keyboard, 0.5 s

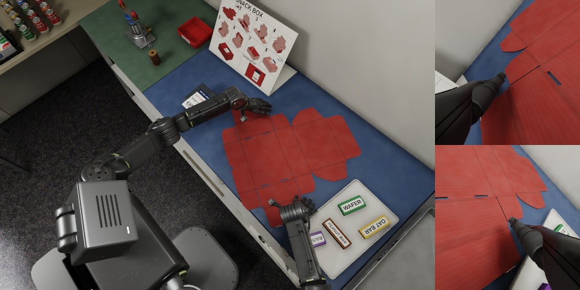R 144 1098 230, -20 96 -19, 70 27 66, 24, tips 46 87 62, 22 119 84, 4 129 85, -15 122 82, -34 103 71. L 25 1114 667, -10 99 -4, -90 -11 -43, 24, tips 46 -87 62, 22 -119 84, 3 -129 86, -15 -122 82, -34 -103 71. Base. Camera 1979, -11 90 43, 99 12 0

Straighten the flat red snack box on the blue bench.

R> f11 L> f12
